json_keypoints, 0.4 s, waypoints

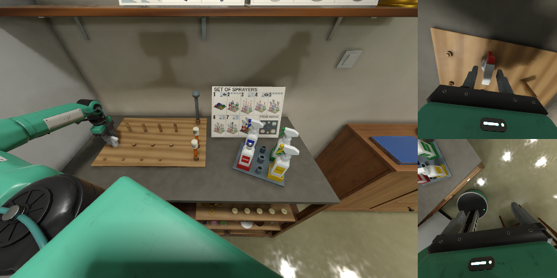R 452 -365 1293, 0 0 -100, 0 -100 0, 110. L 337 788 921, 0 0 -100, 88 48 -1, 44. Base. Head 29 46. Camera 124 41 1489, 61 34 -72, 49 -87 0
{"right": {"points": [452.1, -364.6, 1413.4, 451.9, -299.7, 1293.4, 451.9, -429.7, 1293.5]}, "left": {"points": [337.2, 788.8, 1041.1, 364.9, 803.9, 920.9, 308.4, 773.1, 921.3]}, "base": [0.0, 0.0, 0.000], "head": [0.508, 0.799]}

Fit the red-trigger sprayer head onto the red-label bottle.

{"right": {"points": [451.9, -365.2, 1413.4, 451.5, -300.0, 1293.5, 451.5, -430.0, 1293.3]}, "left": {"points": [336.8, 788.4, 1039.7, 347.0, 793.8, 919.7, 325.6, 782.1, 919.8]}, "base": [0.1, 0.0, 0.000]}
